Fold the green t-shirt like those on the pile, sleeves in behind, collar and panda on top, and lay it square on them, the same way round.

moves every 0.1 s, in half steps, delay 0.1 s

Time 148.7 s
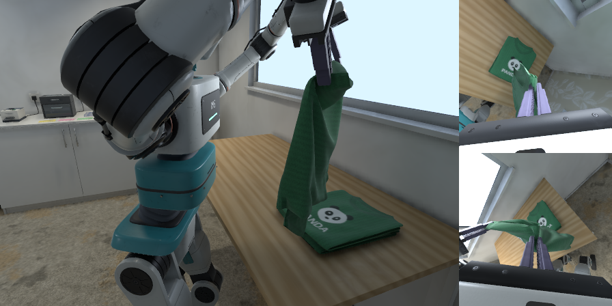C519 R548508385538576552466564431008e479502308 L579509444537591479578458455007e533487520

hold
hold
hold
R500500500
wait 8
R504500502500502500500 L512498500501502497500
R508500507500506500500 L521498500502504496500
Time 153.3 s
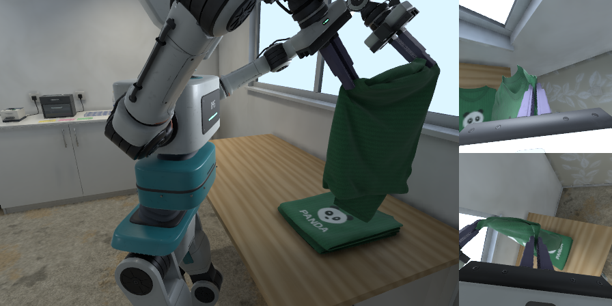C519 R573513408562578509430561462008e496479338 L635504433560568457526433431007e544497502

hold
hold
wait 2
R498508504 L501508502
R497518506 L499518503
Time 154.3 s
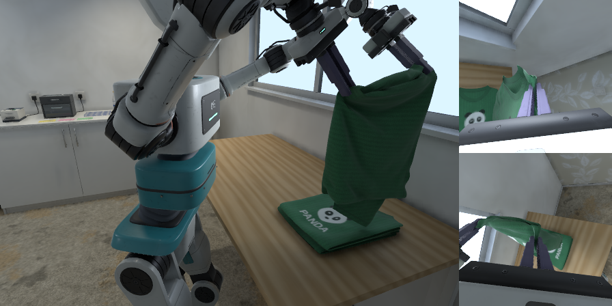C519 R572518410562578508430561462008e498479339 L634510435560569458526434430007e544499507

R489528525501500502500 L494528522505502501500
R488528528 L492528526506502503500
R488526532500500504500 L491528528507502505500
R488526532 L489524529507502505500
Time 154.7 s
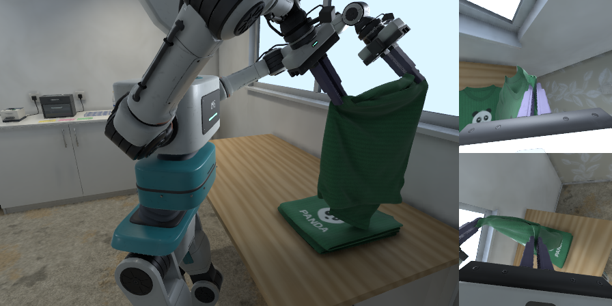C519 R570524415562578509430560463008e499479341 L633515439558571460527437427007e544501511

R487524533500500504500e508492526 L490522531508502507500
R487520533501500506500 L488520532508502507500
R487516533501502506500 L488518532508502507500
R487514533 L490514531510502506500
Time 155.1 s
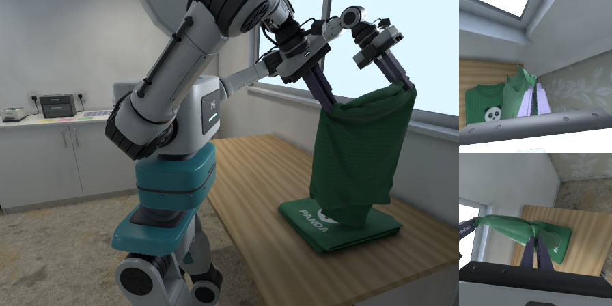C519 R568529422559580509427558463008e502478346 L630520446554576463529443423007e544502515

R489512529502500503500 L491512528508502507500
R492508523502500503500 L491508524507502505500
R494504513 L495504512505502504500
hold
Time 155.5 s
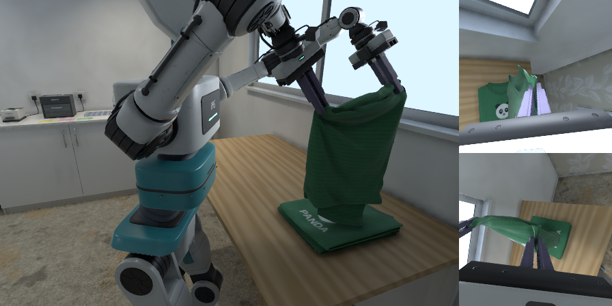C519 R566532429557582509425556464008e504478351 L628523452550580467530449419007e543503517

L500498500
hold
R500500500
hold
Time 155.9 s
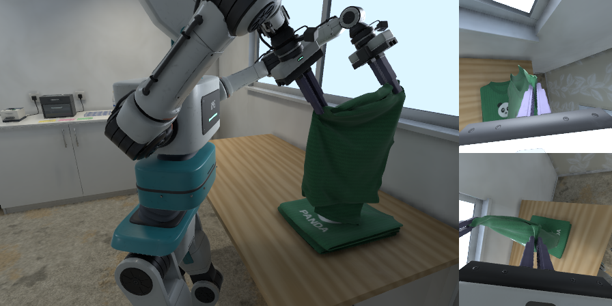C519 R565532429557582509425556464008e504477352 L628523452548581468530450419007e543502516

hold
hold
hold
hold
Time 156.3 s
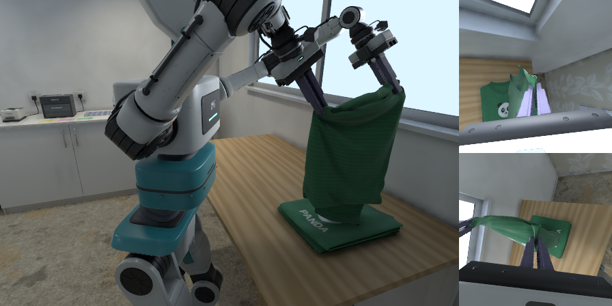C519 R565532429557582509425556464008e504478352 L628523452548581468530450419007e543502516

hold
hold
hold
hold
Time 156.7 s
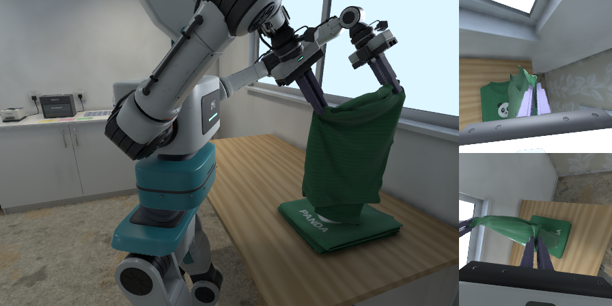C519 R565532429557582509425556464008e504478352 L628523452549581468530450419007e543502516

hold
hold
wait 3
R497506506499500503500 L499506505503500501500
R494514513500500504500 L496514514505500501500
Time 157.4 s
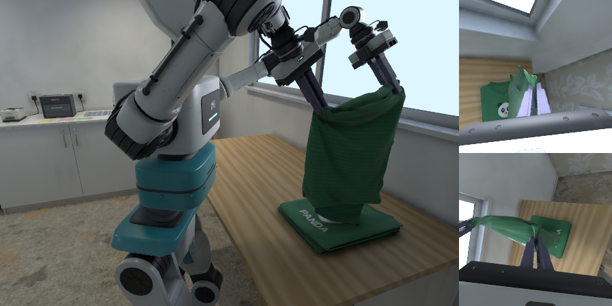C519 R565532429557582509425556464008e504478352 L628523452549581468530450419007e543502516

R494518517 L495520519506500503500
R493520520502500503500 L493522520506500503500
R491524521502500503500 L493522520507502505500
R491526521502500503500 L492524523507502505500
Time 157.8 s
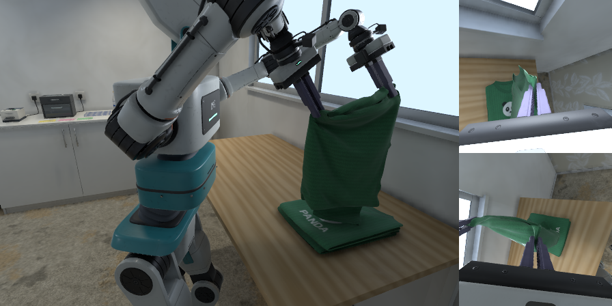C519 R564536433555583509424554464008e506478355 L626528456546584472531455417007e543504519

R491528524502500503500 L492528526508500507500e498500508
R490528527501500506500 L490530527510500506500e498498508
R488530528501500506500 L490528527510502506500
R489532529503500505500 L489530529510502506500
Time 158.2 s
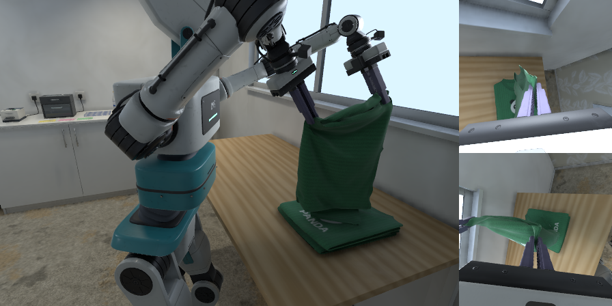C519 R562542438552585510422552465008e508479359 L624533461543587476533461414007e543504520

R487532530503500505500 L490534531511502507500
R487532530501500506500 L489534534511500507500
R488532532501502506500 L488534532511500507500
R488534535501500506500e511504531 L488534532509502508500
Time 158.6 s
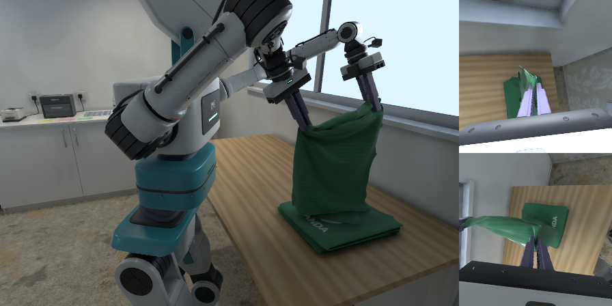C519 R560549444549587511420549466008e512481364 L622540467538591483533469411007e542506523

R487534533503500505500 L489534534509502508500
R487534533501500506500 L488534535511500507500
R487534533501500506500 L488532532511500507500
R488532532501500506500 L488532532509500508500
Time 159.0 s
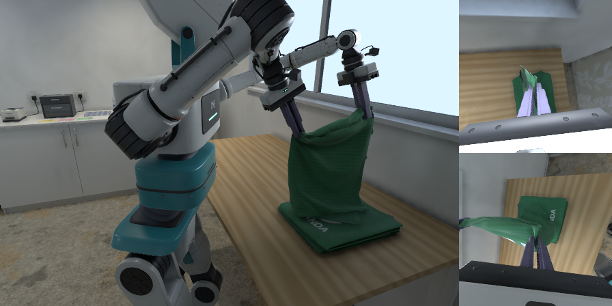C519 R557557452545589511418546467008e514483371 L619548475532594489534478409007e542508526

R487530530501500506500 L488532532509500508500
R487530530501500506500 L490530531511502507500
R489528529503500505500 L490528531509502508500
R489528529503500505500 L489526529508500507500
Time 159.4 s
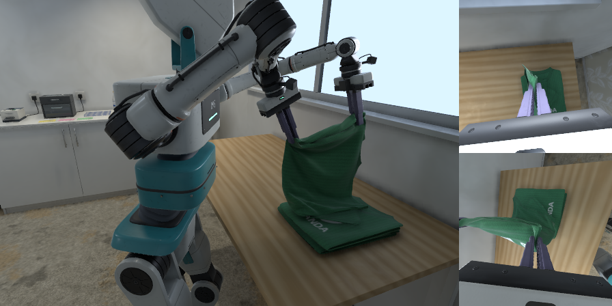C519 R554564459541590512416543467008e517486378 L617555482526597496535487407007e542511528

R490526527500500504500 L492524526507500505500
R491524524500500504500 L492524523507500505500e501500502
R491520521500500504500 L492522523506500506500e501500502
R490518519500500504500 L493518520506500506500e499502503
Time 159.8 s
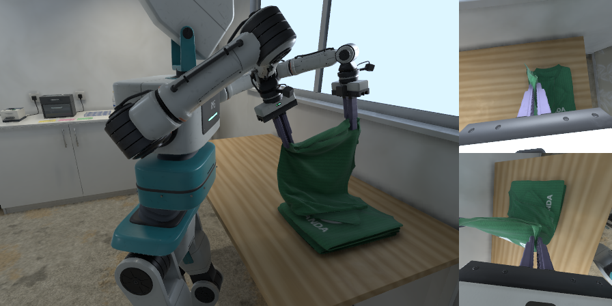C519 R552569465538592512414540468008e518489384 L615561487521598502535494406007e541512529

R492518518502500503500 L493516520506500506500
R493516516502500503500 L494514517505500504500
R496508509
L499502503502500499500
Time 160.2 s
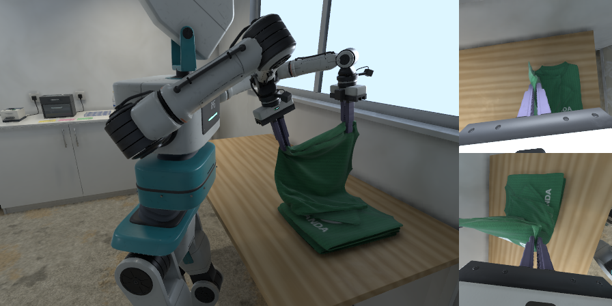C519 R551573469535593513413538468008e519492388 L613564492517598505535499406007e541513530

hold
hold
hold
hold
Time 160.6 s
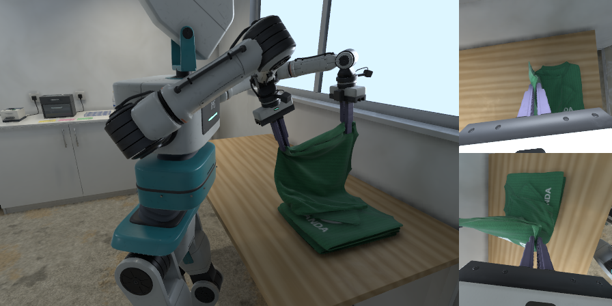C519 R550574469535593513413538468008e519492388 L613565492517598506535500406007e541513530

hold
hold
hold
hold
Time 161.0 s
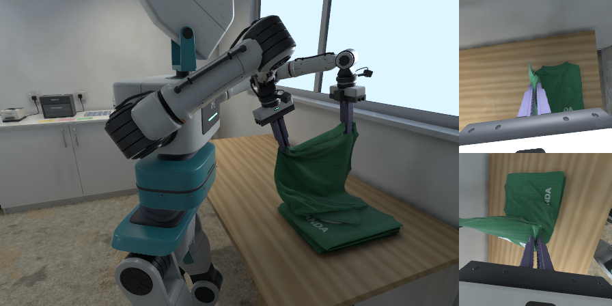C519 R550574469535593513413538468008e519492388 L613565492517598506535500406007e541513530

hold
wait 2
R500504493 L503504494
R503508485 L505510485501500497500
R505510481501500497500 L507512480
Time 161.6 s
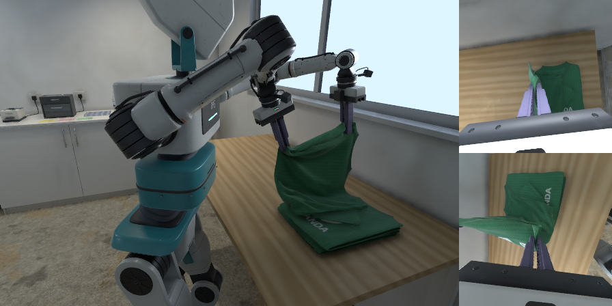C519 R551574469535593513413538468008e520492388 L613565491517598506535499406007e541513530

R507512480 L508512477501500497500
R508514477501500497500 L509514476500500496500
R508516474 L511518475501500495500
R509516472501500497500 L510520473501500495500
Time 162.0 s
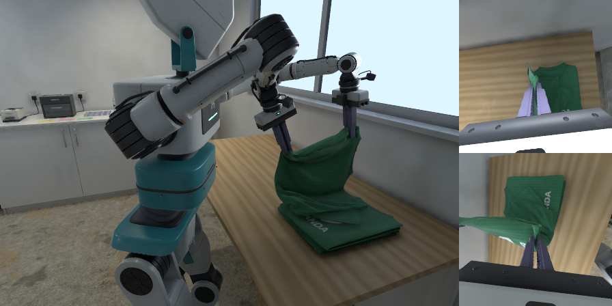C519 R552576464537592514414540468008e520492384 L615568487519598506535499406007e543514528

R510518469501500497500 L510522469499500494500
R510520469501500497500 L512524468499500494500
R510522469501500497500 L513526467501500495500
R510524469 L512528465501500495500
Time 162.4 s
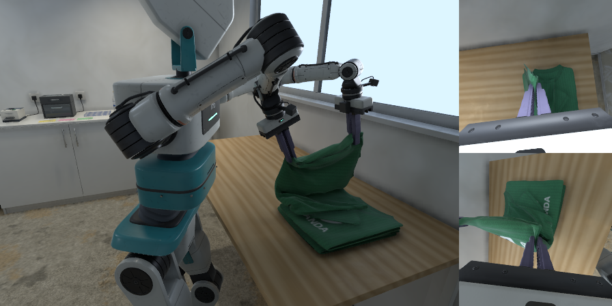C519 R555580458539591514415542468008e521492378 L617573480523597506535498406007e545516524

R512524465501500497500 L512528465500500493500
R512524465502500496500 L512530465500500493500
R511526464502500496500e500500475 L514532464500500493500e510506473
R510528465501500497500 L513532463500500493500
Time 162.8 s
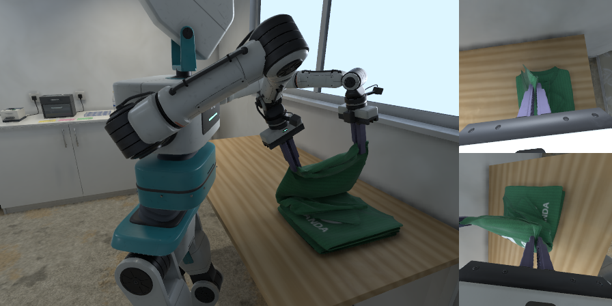C519 R557586451542590516416544469008e522494372 L620579473527596507535497406007e547519520

R511528466500500496500 L511532464500500493500
R511530466502500496500 L512536465500500493500
R512528465502500496500 L515536466499500494500
R512528465501500497500 L512536465500500496500
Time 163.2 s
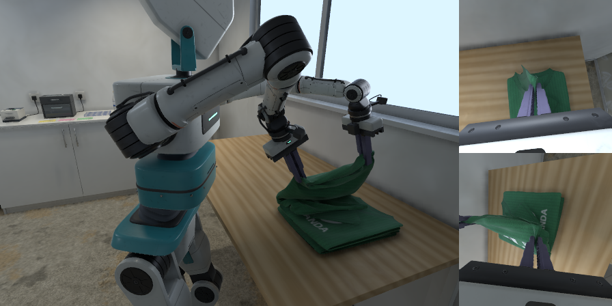C519 R560592443544588517417547469008e522495367 L623587465532594508535496407007e550521514

R510530469501500497500 L512534465500500493500
R510530469501500497500 L512534468500500493500
R511528471501500497500 L513532470501500495500
R509526472501500497500 L512532472501500495500
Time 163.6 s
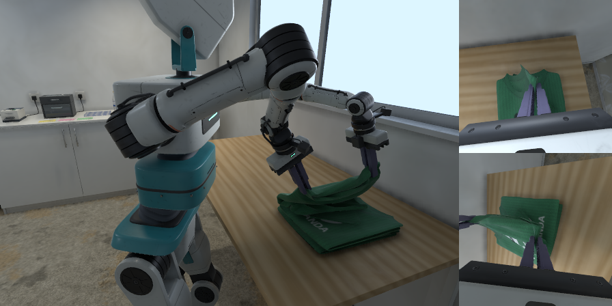C519 R563599436546587518419550470008e523499362 L626595457536593508535494407007e551526507

R507524473501500497500 L510532473499500494500
R508524477501500497500 L508530477
R507522480501500497500 L508526477500500496500
R505520481501500497500 L507524480
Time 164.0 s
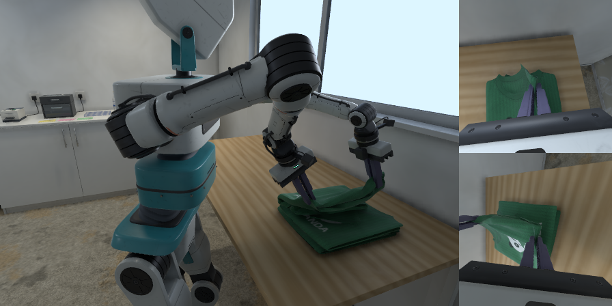C519 R565604430548586518420552470008e524503357 L628602451538592508535493407007e552530502

R504518484e500508493 L506520483501500497500
R504508491 L504510491501500497500
hold
R499500498
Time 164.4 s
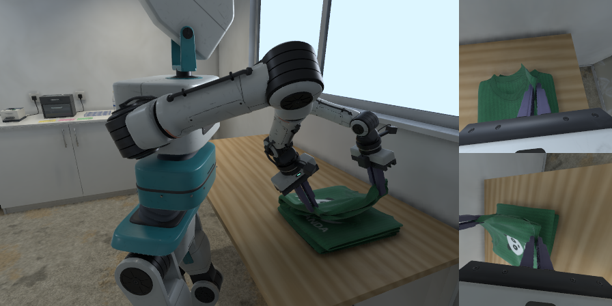C519 R566608427549585519420553470008e524505355 L629606448540591508535493407007e553532498

hold
hold
hold
hold
R501504497 L502506496e502498492
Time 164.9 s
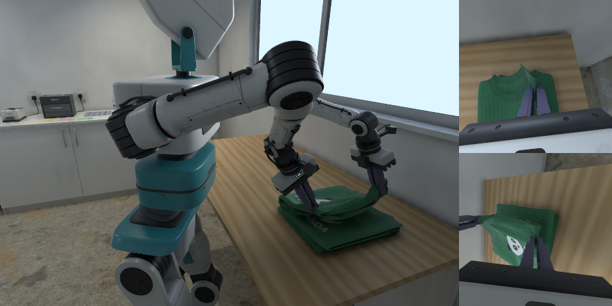C519 R566608427549585519420553470008e524505355 L629606448540591508535493407007e553532498

R502510492501500497500 L504514491501500497500e503498485
R505516488 L505520488e500506484
R504518486 L504522486501500497500e501514481
R505520485501500497500 L505526485502500496500
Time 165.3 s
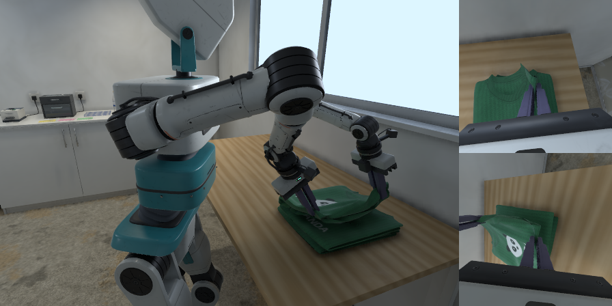C519 R567611425550584519421554470008e524507354 L630609446541591509535493407007e553533495

R505522485 L507526484501500495500
R504524484501500497500 L508528482501500495500
R506522483502500496500e499532473 L508530482501500495500
R504522484502500496500e497544467 L506528483
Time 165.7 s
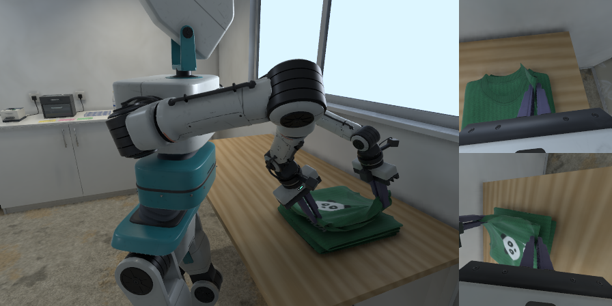C519 R568615422552583520422556471008e525511351 L631615442544589510535493407007e553537490

R504522484501500497500e498540471 L506528483501500497500
R505520485501500497500e497532479 L506524483501500495500
R505518485501500497500e496530481 L505524485
R505516488e495530480 L505520488501500497500
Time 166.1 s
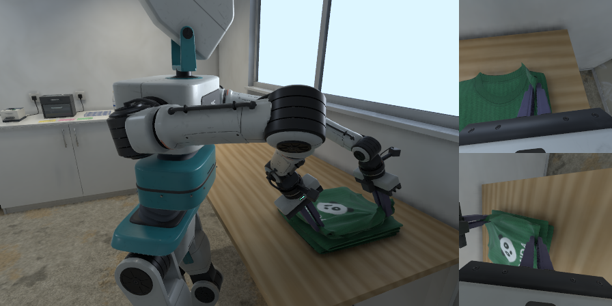C519 R569620418554582521424558471008e525520345 L633621439547588511535493407007e552541484

R504512491501500497500e496526484 L503516489501500497500
R501508495e497518490 L501512495
hold
hold
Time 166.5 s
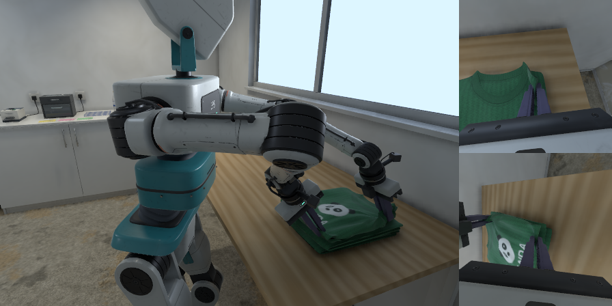C519 R570622417555581521424559472008e524525342 L633624437548587512535493407007e551543481

hold
R499500498500500500505 L502502496497500499506
R499502498500500500513 L501500495495500499515
R497502499 L503500494495500499500
R497502499498500501520 L504498495496500498510
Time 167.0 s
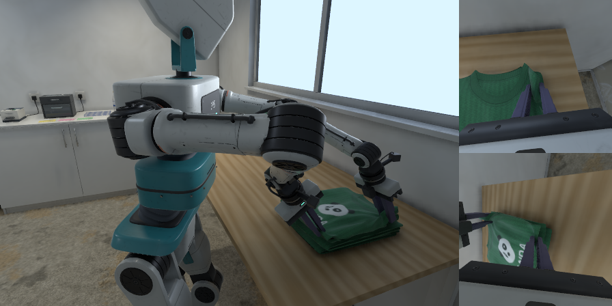C519 R570623417555581521425559472008e524525341 L633623436548587510535491407022e551543481

R497500499 L502498492496500498500
R497498499500500500500 L503498494495500499504
R497498499 L503498494
R496498498 L503498494495500499500
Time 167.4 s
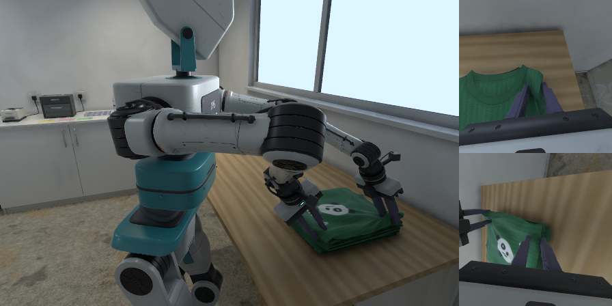C519 R569622416555581520424559471028e524525341 L634623435549587507535488407035e551543482

R494494497501500502500 L504496486494500497500
R489490497499500503503 L506494483492500498500
R488486495499500503500 L506492478492500498500
R488486495499500503500 L507492480491500496500
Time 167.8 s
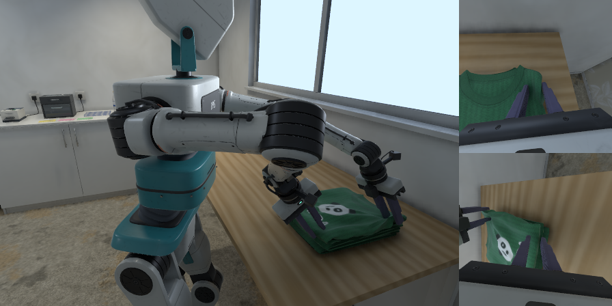C519 R567621416554582520424558471028e523524340 L635622432551586503535483408035e551543482

R488488495498500504500 L507492480491500496500
R488488495498500504500 L504492484492500498500
R487478498499500505500 L498480485495502499500
R487468498498500508500 L491466489496502500500
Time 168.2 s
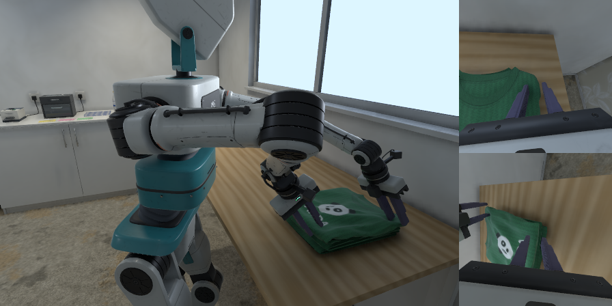C519 R564618415552583520422555471031e522520340 L636620428552585498534476409035e551543482

R487464501496500509500 L487458494
R488464502496500509500 L485460497497500502500
R489464509496500509500e496454516 L482458505499500505500e507466521
R489464518497500511500e498454524 L478454515503502510500
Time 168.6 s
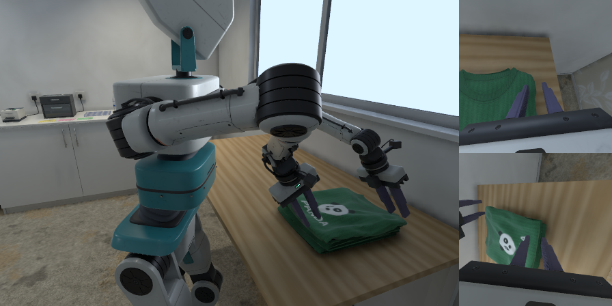C519 R562610415546587517419549469031e520512340 L633611427552585495534474409035e552539486

R490462522495500512500 L478450522504502511500
R490462519495500512500 L476452523505502513500
R490462519495500512500 L476452523504502511500
R489466518497500511500 L477454520504502511500
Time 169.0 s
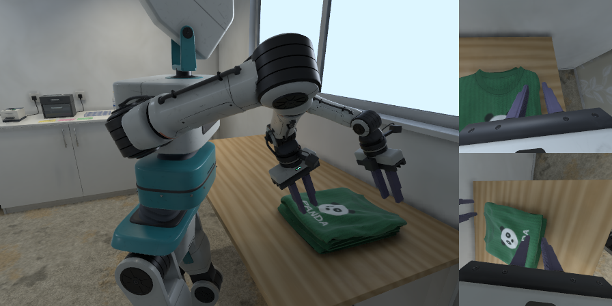C519 R559602419539591514415541468031e520503345 L628600431544590497534480408035e553531491

R494478513 L485472513
L495490503
hold
hold
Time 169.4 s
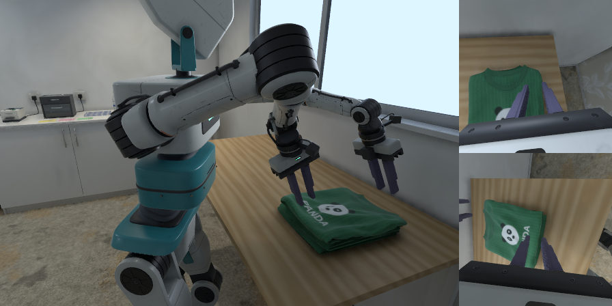C519 R558598421535593513413538467031e519500347 L626595433541591498534482408035e553527494

R498498492499500503500 L490502506499494503500
R496494484498500504503 L479504512498486504500
R495490480 L475502517498482504500
R493488479499500503506 L470502517496482505500
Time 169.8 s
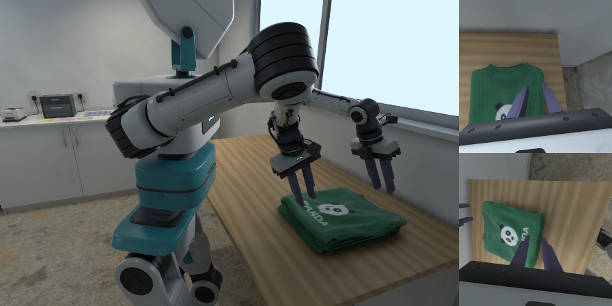C519 R558597419534593513413536467031e519500346 L623596435539592500541482411035e553527496

R492488474499500505500 L467504519496478505500
R493486472499500505503 L465504520496476505500
R494486469499500505500 L462504522495476507500
R493484467499500505504 L459504521495474507500e497490523
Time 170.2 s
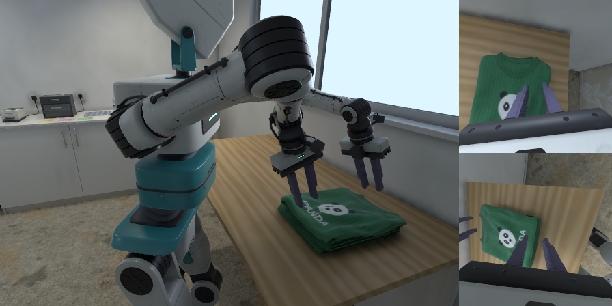C519 R556594413531594512412533467040e515499341 L615596439536593503556481419035e552527501

R492484466497500506500 L457504525495472507500
R491484464497500506503e476486479 L454504524495470507500
R491484464497500506500e476488479 L453504527493470508500
R491482464497500506504 L450504526493468508497
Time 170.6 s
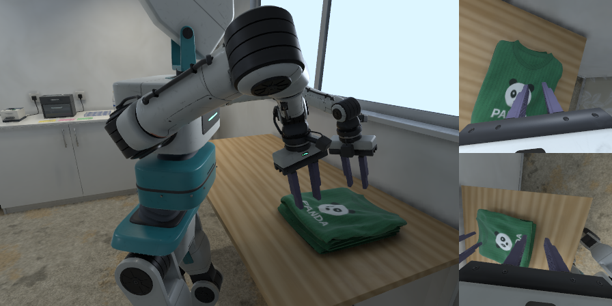C519 R554590406527596510410528466047e511497335 L605597444531595506573480434035e552525506

R491482464499500505500 L449506527494468510500
R491484464499500505503 L449506527494468510500
R492484466497500506500 L447506528494466510500
R493484467497502506500 L447506528493466508500
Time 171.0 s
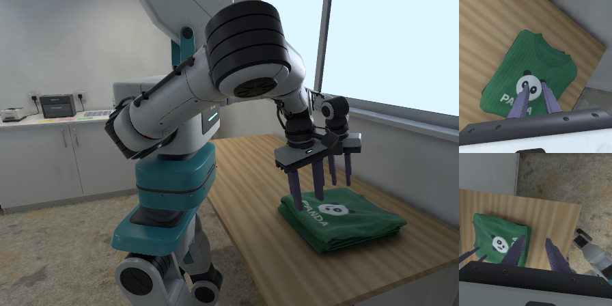C519 R552587397522597509409524466054e505497329 L594598450523597507588482455032e550526513

R494484469499502505500 L449506527493466508500e490496531
R494486469498500504505 L449504527494466510500e490498531
R493488472498500504500 L448502525494468510500e490504531
R493490476498500504500 L449504524493468508500e489504529
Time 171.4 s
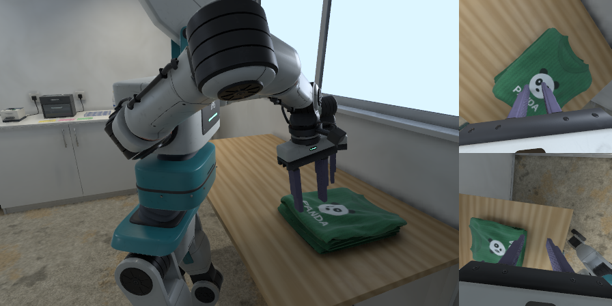C519 R551583391519598507408520466059e501497324 L583599456515599507597486480032e548526521

R495492480498500504500 L452506525495470507500
R497490483498500504500 L454504524495470507500
R499494489 L456504523495472507500
L457504522495474507497
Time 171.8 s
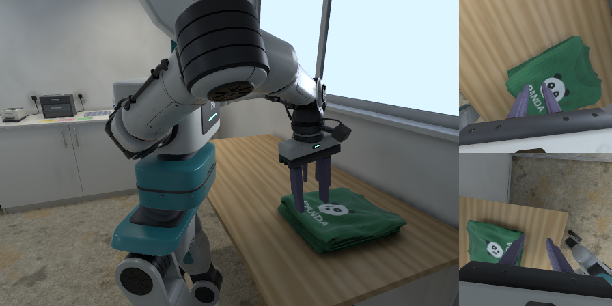C519 R550581386516598506408518465059e498497322 L572600461509599505599491504032e545527528

L461504520495474507497
L463504516495476507500
L465502515495478507500
L468502516497480506497
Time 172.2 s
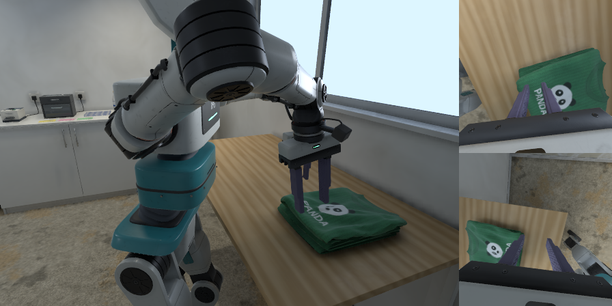C519 R550581386516598506408517465059e498497322 L563601465503600502597496523032e541529535

L473502513498484504500
L476502511498486504497
hold
L497500502
